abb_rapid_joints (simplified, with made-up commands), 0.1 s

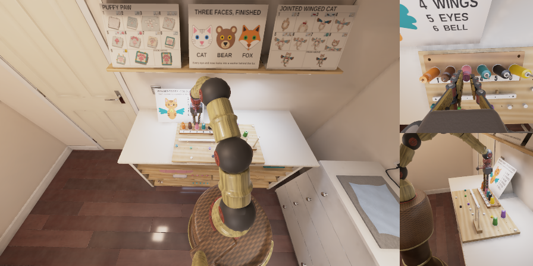R joints 17 36 24 71 0 49 14, 692 -196 996, -1 0 -100, -51 -86 0, 18. Torso joints 328. Base. Camera 44 152 1812, 52 -30 -80, -50 -87 0
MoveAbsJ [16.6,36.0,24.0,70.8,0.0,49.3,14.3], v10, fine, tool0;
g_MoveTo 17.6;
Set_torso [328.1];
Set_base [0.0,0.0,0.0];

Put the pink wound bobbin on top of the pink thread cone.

MoveAbsJ [16.6,36.0,24.1,70.8,0.0,49.1,14.3], v10, fine, tool0;
g_MoveTo 30.7;
Set_base [0.1,-0.1,0.0];
